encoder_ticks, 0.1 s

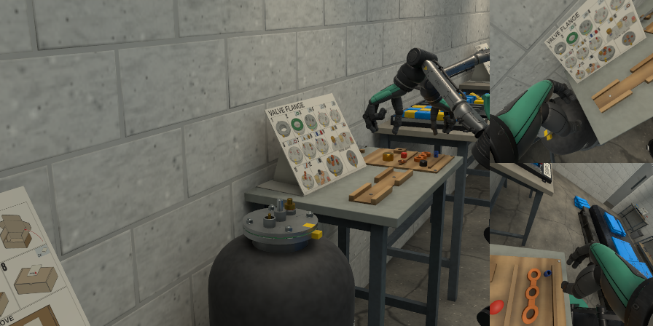R joints 121 28 -122 94 -80 106 -16, 477 -202 109, 0 0 -100, -30 -96 0, 36, tips 15 21 124, 24 72 125, 6 72 125, -10 41 66, -21 39 60. L joints 135 114 -96 137 81 -90 31, 339 397 232, 0 -1 -100, -99 -17 1, 44, tips 15 -17 125, 24 -76 125, 6 -77 125, -10 -40 66, -22 -39 60. Torso joints 252. Base. Camera -543 1786 567, 70 -67 -26, -69 -72 -3
3419,2372,662,3118,1137,3250,1863,36,15,21,124,24,72,125,6,72,125,-10,41,66,-21,39,60,3588,3343,953,3607,2973,1023,2406,44,15,-17,125,24,-76,125,6,-77,125,-10,-40,66,-22,-39,60,252,0,0,2048

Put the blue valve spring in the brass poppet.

3418,2368,662,3115,1138,3251,1863,36,15,21,124,23,73,125,6,72,125,-10,41,66,-21,39,60,3587,3345,952,3604,2973,1025,2402,44,15,-17,125,24,-76,125,6,-77,125,-10,-40,67,-21,-40,59,252,-1,-16,2042
